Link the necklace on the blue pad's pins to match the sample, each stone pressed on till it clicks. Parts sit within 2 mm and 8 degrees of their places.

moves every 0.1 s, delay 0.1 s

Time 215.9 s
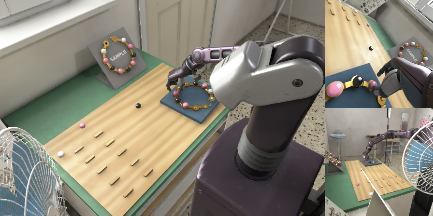C546 R513685458500600500402500518019t513517605i513561605m506537557r492534550l482533545e582615416

R460498472m499500505e482491505
R453499467r500500502l501499503e474492507
R450499464e469491507
R450499463m500500501r500500502l500500501e464492506
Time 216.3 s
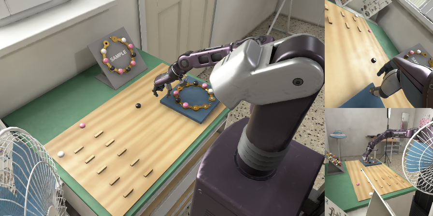C546 R498685448500600500402500517020t513517605i513562605m505537561r492534553l482533549e576612417

R449498463r500500502l500500501e461491505
R450499463e459495503
R449499463e459501501
R449499464
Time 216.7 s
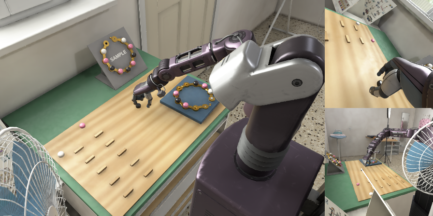C546 R478685434500600501401500517020t513517605i513562605m505537562r492534555l482533550e561609419

R450499464
R450499464
R450499463
R450499463499501501500e452503486
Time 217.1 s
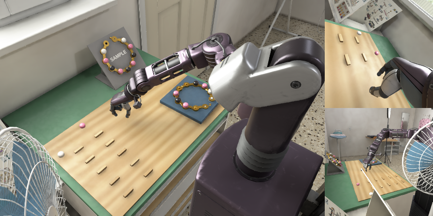C546 R456684418500600500402500517020t513517605i513562605m505537562r492534555l482533550e539611416

R449499463
R449499464
R450500464
R451499464
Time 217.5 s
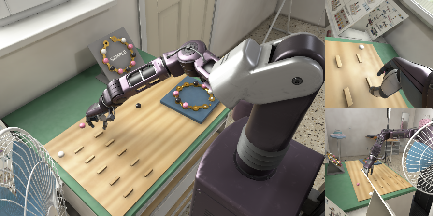C546 R436685404500600499402500518020t513517605i513562605m505537562r492534555l482533550e521614408

R450499463
R451500464e455509462
R454503467e457510458
R460506472
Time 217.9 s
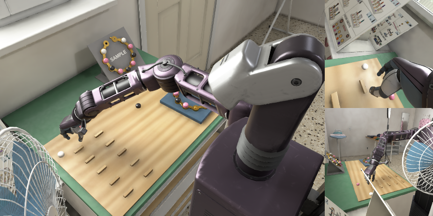C546 R417685390500600499402500518020t513517605i513562605m505537562r492534555l482533550e503618394

R471508479
R482510487
R492510494
R497510498e498514492
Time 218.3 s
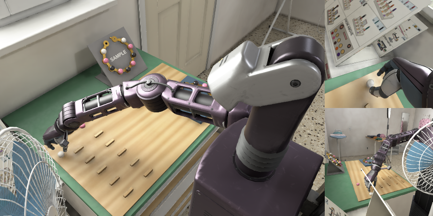C546 R409689384500600499402500518020t513517605i513562605m505537562r492534555l482533550e496623383

R500507500e500512497
R501504500500500500500e501509499
hold
hold
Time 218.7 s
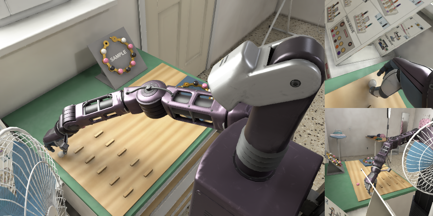C546 R409691384500600499402500518020t513517605i513562605m505537562r492534555l482533550e496627382

R500500499
hold
hold
R500503501501500500500
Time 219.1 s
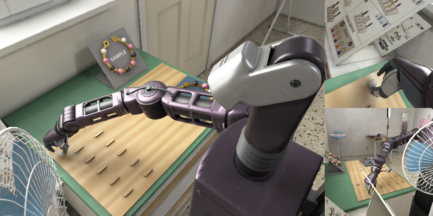C546 R409691384500600499402500518020t513517605i513562605m505537562r492534555l482533550e496627382

R500507503t500501500
R500511502t500506499i500496500l500500499
R500511500t500505500l500501500
R500508499t500504500i500496500l500501500e500511494
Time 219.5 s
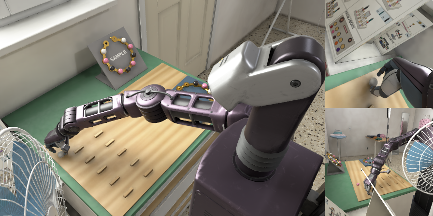C546 R409694385500600500402500518016t513520604i513560605m505537562r492534555l482533550e495629380

R501504499t500503500i500496500l500500501e501509497
Rt500504500i500496500
Ri500496500
Rt500501500i500495500
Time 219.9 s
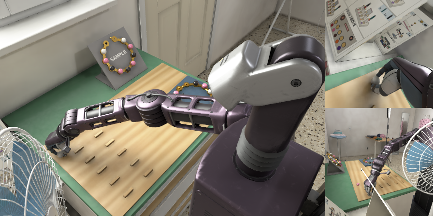C546 R409696385500600500402500518011t513524605i513557606m505537562r492534555l482533551e496632378

Rt500502499i500496499l500500499
Rt500507498i501491498m500500498r500500498l500500498
R501498500t501512497i502488496m500500497l501500498
R501491500t501511497r500500498l501500498
R503481500t501511497i502488497m500500497r500500498l501500498e506494514
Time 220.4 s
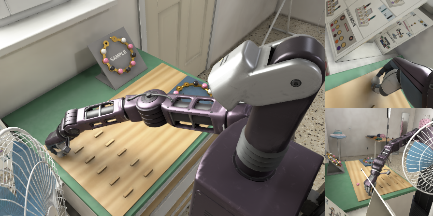C546 R409696385500600500402500518009t513525604i513555605m505537560r492534554l482533549e496632379

R507471501500498500500t501512497i501490497r500500498e511487524
R515472505500496500500m500500497r500500498l500500498e519486532
R527480511500493500500r500500498l500500498
R539490515500491500500
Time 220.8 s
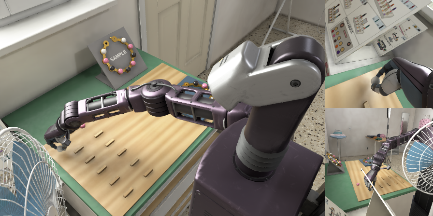C546 R412686387500600500401500515009t513525604i513555605m505537556r492534551l483533546e503627391

R548495519500489500500m500500498r500500498l500500498
R553498521499488499500
R556499522499487499500
R556500522499486499500m500501498r499501499l500501499
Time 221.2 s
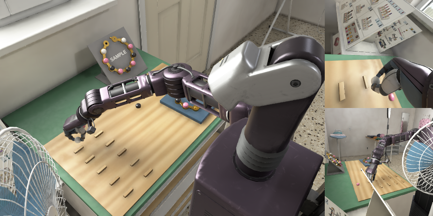C546 R428684394499600501400499502008t513525604i513555605m505537554r492534549l482533544e516626403

R556500522500486499500e552495525
R556500522500486499500e553493521
R555500521500487500500
R555500521499487499500r500501499l500501499
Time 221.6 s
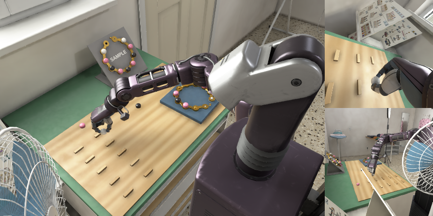C546 R452684404500600501402500482009t513525604i513555605m505538553r491535548l482534544e542624416

R555500522499487499500
R555500522499487499500
R556500522500486500500
R556499522500486500500
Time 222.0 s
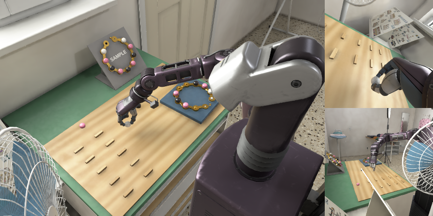C546 R474684413500600500406500466009t513525604i513555605m505538553r491535547l482535543e561624418

R555500522500487500500
R555500522499487499500e536494496
R554500522499487499500e532493495
R554499522500487499500e530493494
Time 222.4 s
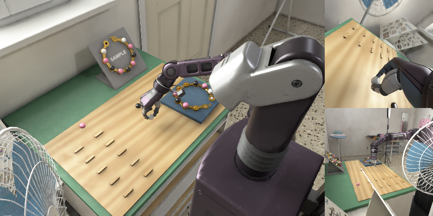C546 R495684422500600500414500449009t513525604i513555605m505538553r491535547l482535543e576622416

R555500522500487500500e528496493
R555499523500487500500e525495493
R555500522500487499500e519493495
R551501521500487499500
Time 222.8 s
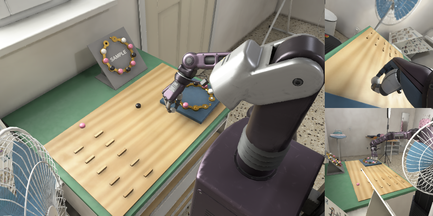C546 R514684430500600500422500437009t513525604i513555605m505538553r491535547l482535543e584620414

R547502519500489499500
R537503515500491499500t502512496r500501499
R525504510500494499500
R514504505500496500500
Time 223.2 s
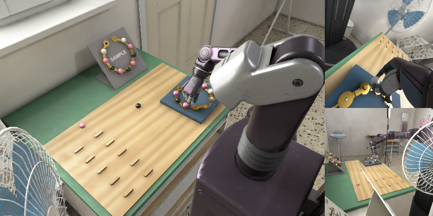C546 R532684437500600500433500426009t513525604i513555605m505538553r492536547l482535543e590619413

R506504502
R501503500500500499500
R499502499
R499501499
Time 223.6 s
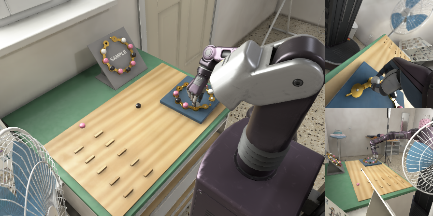C546 R536686439500600500435500424009t513525604i513555605m505538553r492536547l482535543e589619413

hold
hold
hold
R499500498502500499500
R498501497505500497500
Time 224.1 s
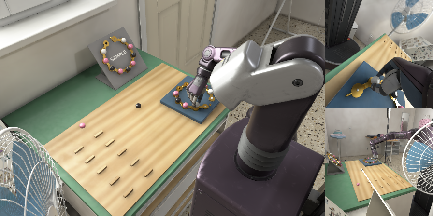C546 R536687439501600500435501424009t513525604i513555605m505538553r492536547l482535543e589619413

R498502497506500496500
R499503498
R499505499
R500506500
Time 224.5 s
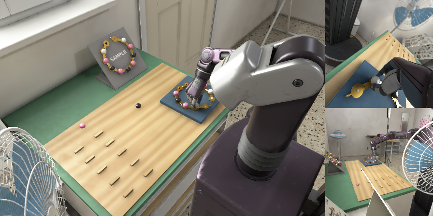C546 R536688439504600506435507424009t513525604i513555605m505538553r492536547l482535543e590619412

R500506499
R500506499
R499505499
hold
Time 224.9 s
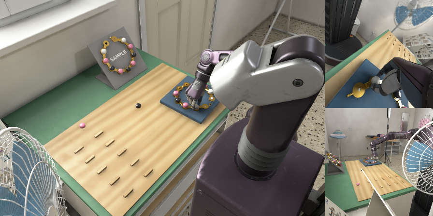C546 R536690439504600506435507424009t513525604i513554605m505538553r492536547l482535543e589620413

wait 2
R500502500t501506499i501495499
R500500500t499500500i500500501
R500496500t500498500i500502500
R499492500t500496500i500504500
R496487500501501500500t500496500
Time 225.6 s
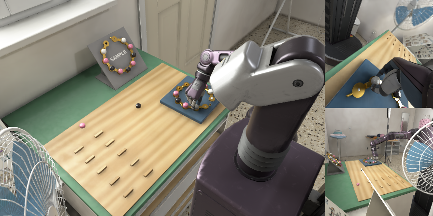C546 R536689439504600506435507424012t513523604i513557605m505538553r492536547l482535543e590620413

R492486500501502500500i500502500
R482490501500506500500t500497500i500502500m500499504r500499503l500499503
R471495503499509501500i500502500m500498506
R459499505499513502500t500498500m500499507r500498505l500499505
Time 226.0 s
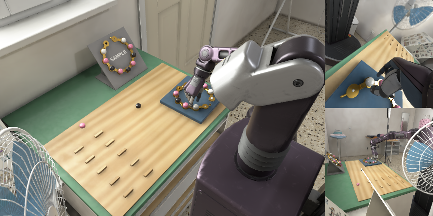C546 R531685439504600506432507427017t513519604i513560605m505537555r492535548l482534544e587619413

R451500506500515502500i500501500m500500505r500499503l500499502e472504509
R447500506500516502500i500501500m500501504l500500501
R446499506500516502500m500500502r500500502l500500501
R447500506499517502500
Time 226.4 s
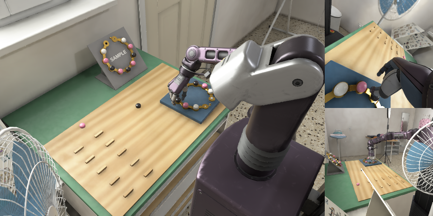C546 R515685442503600504420505440019t513517604i513561605m505537561r492534552l481533547e579621416

R447500506499517502500
R447500507499517502500r500500502l501500501
R447501507500516502500l501500501
R451503506500515502500
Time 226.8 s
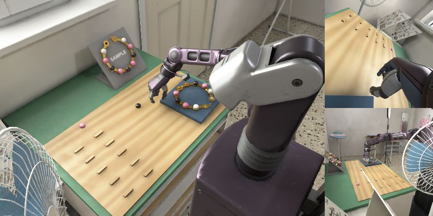C546 R494685444502600502409503459019t513517604i513562605m505536562r492534554l482533548e565624418

R458506504500513501500r500500501l500500501
R469509503500510501500e471503497
R481510502500507501500e480504497
R491510501
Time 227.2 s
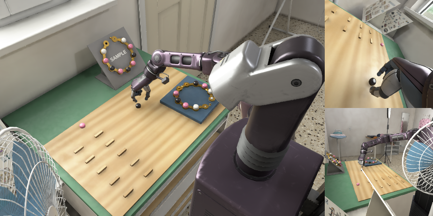C546 R477688446501600500403501476019t513517604i513562605m505536562r492534555l482533549e550626417

R498509500
R500507499
R500504499
hold
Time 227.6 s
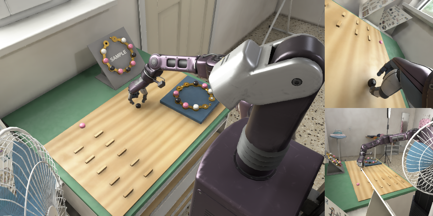C546 R475692447500600500402500479019t513517604i513562605m505536562r492534555l482533550e547628416

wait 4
R501499499
hold
hold
hold
R500502499
R500506499
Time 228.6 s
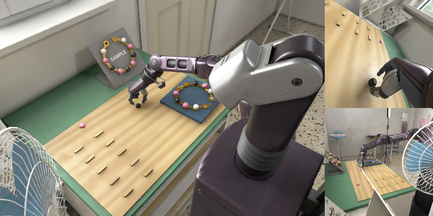C546 R475692447500600500402500479019t513517604i513562605m505536562r492534555l482533550e547629416

R500508499t500505500i500496500r500500499
R500509499t500504500r500499500
R500506499t500504500i500496500
R500503499500500500500t500504500i500496500
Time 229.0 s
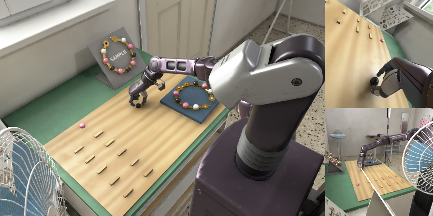C546 R475695447500600500402500479014t513521604i513558605m505536562r492534555l482533550e546631415

hold
Rt500504500i500496500r500501500
Rt500499500i500499500
Rt500504499i500495499
Rt501508497i501490497m500500498r500500498l500500498
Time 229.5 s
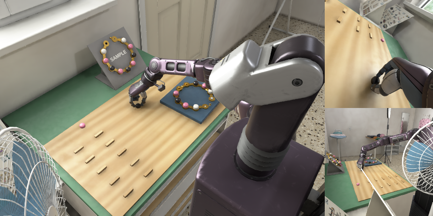C546 R475696447500600500402500479011t513523604i513557606m505536562r492534555l482533550e546631415

R501497499t501511497i502488497m500500497l501500498
R501491499r500500497
R502481500m500500497l501500498
R505471502500501500500t501511497i501490497r500500498
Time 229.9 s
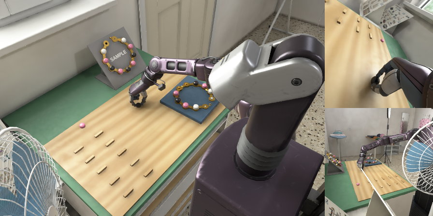C546 R475694447500600500402500479009t513524604i514555605m505536559r492534553l482533548e546630415

R513471506500503500500m500500497r500500498l500500498
R523479510500506500500r500500498l500500498
R533490515500508500500
R540496520500510500500m500500498r500500498l500500498e532494502
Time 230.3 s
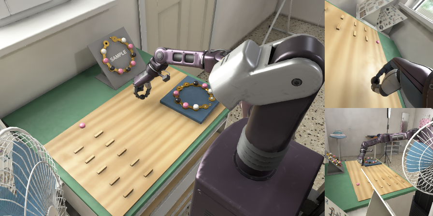C546 R484684451500600500401500486009t513524604i513554605m505536556r492534550l482533545e557624418

R544498522500511500500e532493501
R547499523500512500500
R547499522500512500500m500501499r500501499l500501499
R547500522500512500500
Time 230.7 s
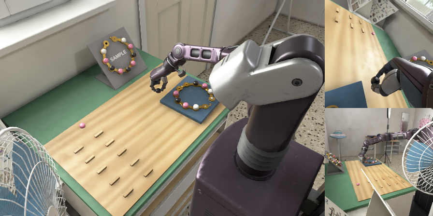C546 R499684459500600500400500499009t513524604i513554605m505536554r492534549l482534544e566622418

R544500521500511500500
R540501519500510500500m500501499r499501499l500501500
R531503515500508500500
R522504511500506499500
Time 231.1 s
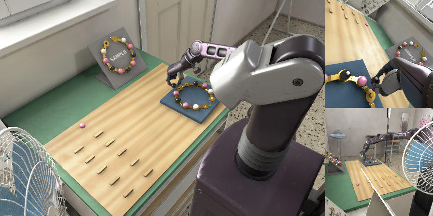C546 R517685469500600500401500515009t513524604i513554605m505538553r491535548l482535543e577622416

R512504505
R505503501
R501503499
hold
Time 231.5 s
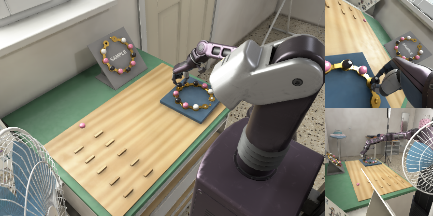C546 R520687470501600500402501517009t513524604i513554605m505538553r491535548l482535543e578623416

R499501499
hold
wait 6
R499500498501500501500
R500501498t503511497r500501499
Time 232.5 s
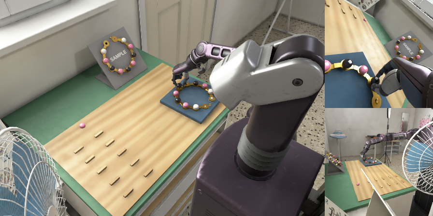C546 R520687470501600500402501517009t513524604i513554605m505538553r491535548l482535543e578623416

hold
R500502499
R500504499
R500505499
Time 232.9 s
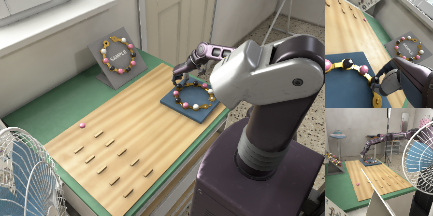C546 R520688470500600501402500517010t514524604i513554605m505538553r491536547l482535543e578623416

R500505499
R500505498
Rt500511497
R499502499500500500500
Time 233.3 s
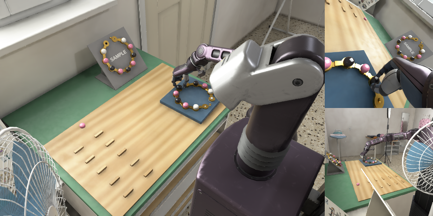C546 R520690470500600501402500518010t514524604i513554605m505538553r491536547l482535543e577624416

R499502499
hold
hold
R500500499t500505499i500495499
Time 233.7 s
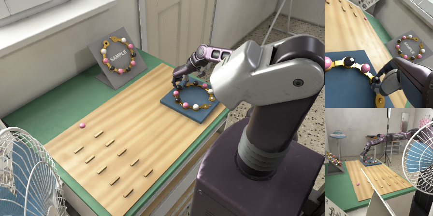C546 R520690470500600501402499518010t514524604i513555605m505538553r491536547l482535543e577625416

R500499499t501500500i500499500
R500494499t500498500i500502500
R499489498t500496500i501504500
R496485497t500496500
R491485494500501500500t500496500i500503500m500500501r500499501l500499501e502489501
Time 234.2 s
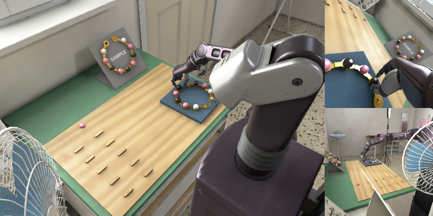C546 R520688470500600500402500518014t514521604i513558605m505538553r491536547l482535543e578624416

R481490490500503500500t499497500i499502500m500499505l500500502
R471495484500504500500i499502500r500498505l500499503
R460499478500504500500m500500505r500499504
R453499475500505500500m500500505l501498504
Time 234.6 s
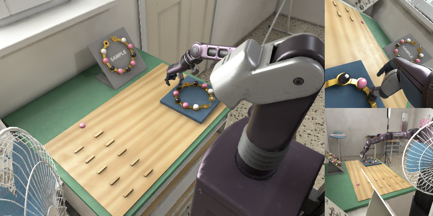C546 R512685466500600500402500521019t513518604i513561605m505537557r491534550l481534545e578621416

R449499473500506500500r500500502
R448499472500506500500m500499503
R448499472500506500500r500500502l500500502e471495504
R448499473500506501500e465494504
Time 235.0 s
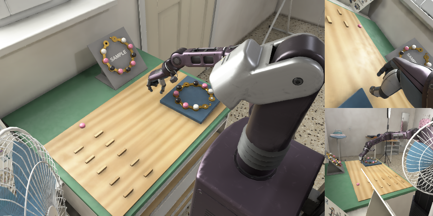C546 R489685454500600500404500529019t513518604i513561605m505536562r491534553l482533549e567619418

R448499473500506501500r500500502
R449499472500506500500
R449499472500506500500
R449499472500506500500
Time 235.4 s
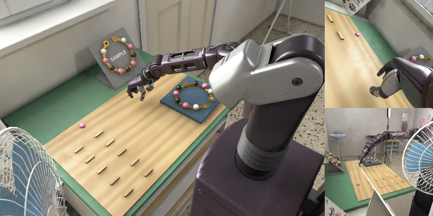C546 R472685445500600500407500536019t513518604i513561605m505536562r492534555l482533550e556618419

R448499473500506500500
R449499473500506500500
R449499473500506500500e451502485
R449499472501506501500
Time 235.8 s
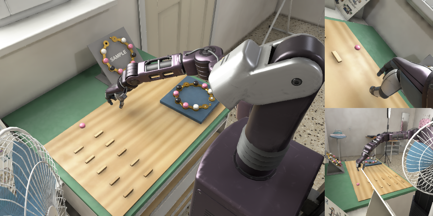C546 R452685435500600499410500543019t513518604i513561605m505536562r492534555l482533550e538620415

R449499473501506501500
R450500473500506500500
R454503475500505500500
R460506478501505500500
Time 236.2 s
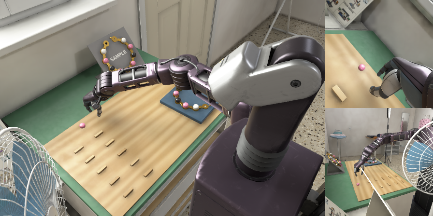C546 R432685424500600499414501550019t513518604i513561605m505536562r492534555l482533550e519622406

R472510484501504500500
R481511489
R491511495
R497509498
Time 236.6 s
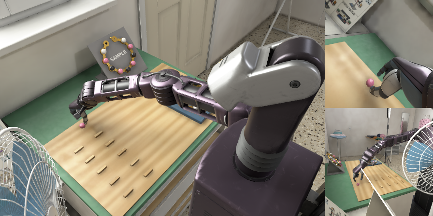C546 R421689419500600500416501554019t513518604i513561605m505536562r492534555l482533550e505626394

R500506500
R500504499
hold
hold
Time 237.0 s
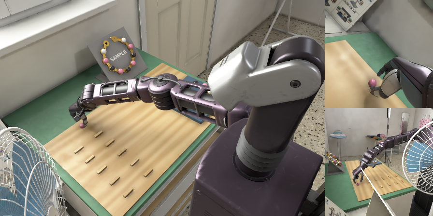C546 R421691419500600500416500554019t513518604i513561605m505536562r492534555l482533550e503628391

hold
R501499499
R501500499
R501503501
R501507502
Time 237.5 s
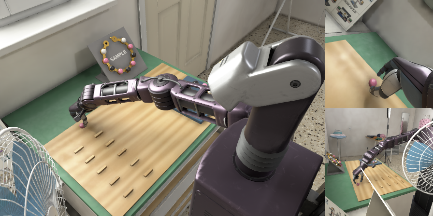C546 R421692419500600500416500554019t513518604i513561605m505536562r492534555l482533550e503629391

R500509501t500505500i501495500m500500499l501500499
R500510499t500504500i500496500m500501500l501500500
R500507498t500504500i500496500
Rt499503500i499496500m500500501
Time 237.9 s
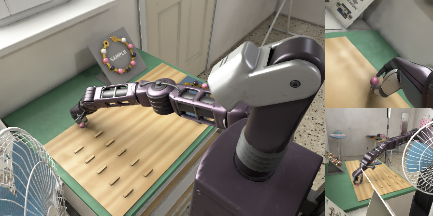C546 R421695419500600500416500554013t513521604i513557605m505537562r492534555l482533550e502631389

Rt500503500i500496500
R500500499t500503500i500496500
hold
Rt500507498i501493498m500500498r500500499l500500499
Rt501512497i502489497m500500497r500500497l500500498
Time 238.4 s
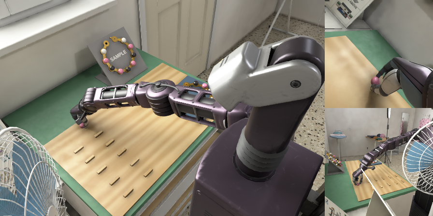C546 R421695419500600500416500554011t513522605i513555606m505536563r492534555l482533550e502631388

R501497499t501511497
R501491499t501512497i502488496m500500497l501500498
R503481501r500500498l501500498
R507471503m500500497r500500498e514478522
